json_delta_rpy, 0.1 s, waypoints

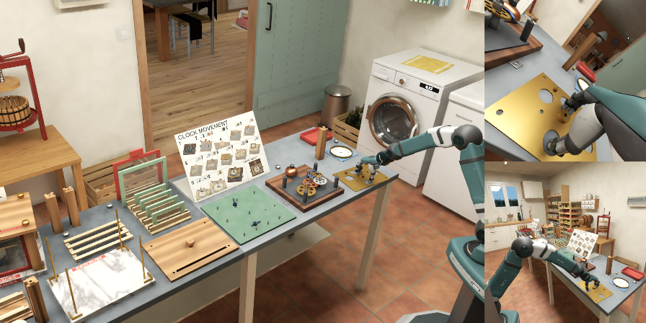R 250 -588 17, 2 -6 -100, 29 -96 6, 59, tips 15 12 125, 24 85 125, 6 86 126. Base. Camera 1214 1018 1186, -19 -83 -53, -98 21 3

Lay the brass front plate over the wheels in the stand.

{"arm": {"position": {"x": -13.0, "y": 44.6, "z": -0.2}, "rotation": {"roll": 0.6, "pitch": 0.0, "yaw": 0.3}, "grip": 0.58, "thumb": {"thumb_x": 0.2, "thumb_y": -0.3, "thumb_z": 0.0}, "index": {"index_x": 0.0, "index_y": -5.0, "index_z": 0.0}, "middle": {"middle_x": 0.0, "middle_y": -6.0, "middle_z": -1.0}}, "base": {"forward": -0.5, "left": 0.0, "turn_left": -0.1}}
